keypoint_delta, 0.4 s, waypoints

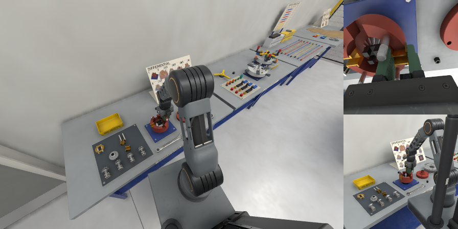R -41 612 482, 0 100 1, 82 0 57, 25. Base. Camera 1564, 0 77 63, 100 0 0

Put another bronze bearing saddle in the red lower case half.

R500509501521500512480501484 B500500500
